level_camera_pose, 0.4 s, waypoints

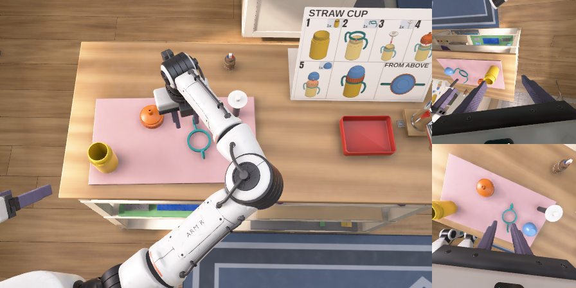R -74 1010 432, 0 100 -1, 97 0 26, 40. L -444 949 219, 23 86 46, -96 28 -5, 100. Camera 1177, 0 94 34, 100 0 0
R481753358500600499597500526040 L389737305523586546404528495100

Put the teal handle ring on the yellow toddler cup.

R485771372500600500597500526040 L389748310535572559407535512100
